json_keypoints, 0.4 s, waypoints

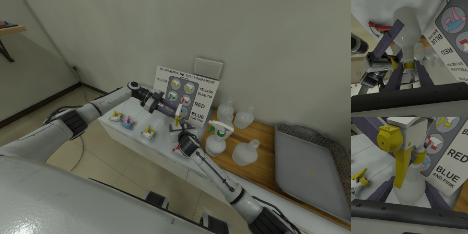R 553 143 443, 73 39 -56, 47 -88 0, 88. L 547 146 549, 1 -92 -40, 100 2 -4, 39. Base. Camera 145 25 996, 63 21 -74, 32 -95 0
{"right": {"points": [465.4, 96.8, 510.9, 528.0, 190.6, 443.3, 578.2, 95.5, 443.3]}, "left": {"points": [546.1, 256.3, 596.6, 576.3, 146.9, 547.7, 517.3, 145.7, 549.8]}, "base": [0.0, 0.0, 0.000]}

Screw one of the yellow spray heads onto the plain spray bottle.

{"right": {"points": [465.5, 96.9, 511.4, 529.5, 188.1, 443.8, 577.0, 98.2, 443.9]}, "left": {"points": [547.6, 286.8, 617.4, 577.3, 177.8, 567.1, 518.1, 178.1, 566.4]}}
